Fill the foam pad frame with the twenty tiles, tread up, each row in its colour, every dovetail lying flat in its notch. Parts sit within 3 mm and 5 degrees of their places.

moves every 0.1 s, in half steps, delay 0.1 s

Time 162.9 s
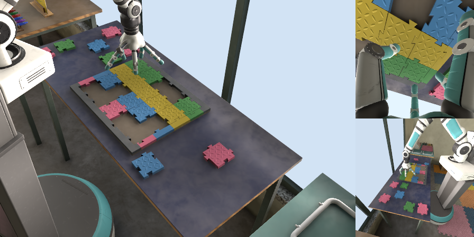C544 R459719556501600499484502599108t500438646i613464629m536550646r464550646l387463629e413570506

R446500619503554499500
R449498618502554501500
R449498618504554502500
R447498617504554502500
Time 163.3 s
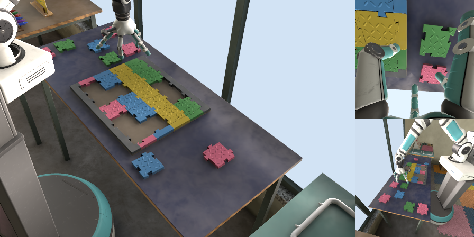C544 R448719582501600498523501597108t500438646i613464629m536550646r463550646l387463629e406575519

R444500613502552501500
R443508608499552502500
R441518600497554501500
R439528590495552502500
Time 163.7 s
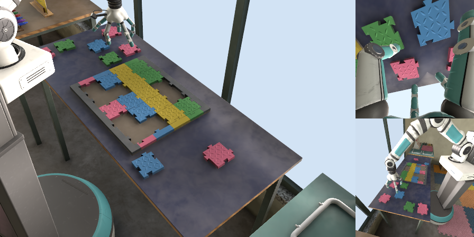C544 R436719608500600498559501581108t500438646i613464629m536550646r463550646l387463629e399585530

R438540566492548502500
R439552540489542503500
R447562510486534504500
R451572477484526505500
